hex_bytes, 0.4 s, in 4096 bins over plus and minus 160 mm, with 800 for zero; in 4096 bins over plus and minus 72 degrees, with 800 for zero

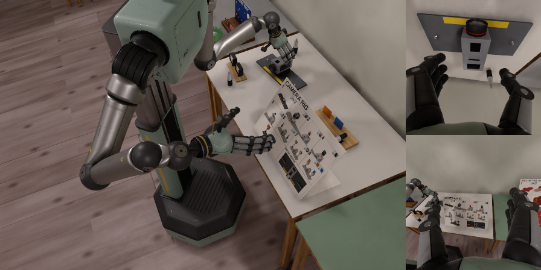R 50 773 610, 83 23 51, 52 1 -85, 126, tips 0 -75 145, 23 74 147, 0 74 147, -23 74 147. L 271 1158 1375, 29 94 15, -47 0 88, 103, tips 0 61 145, 23 -59 147, 0 -59 147, -23 -59 147. Base. Camera 2082, -9 79 61, 99 11 0

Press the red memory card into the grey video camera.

8027F98008008008000008008008008008008008008008008008008007F67FE7E980080080000080086D80380077F80280077A802800779802800800800
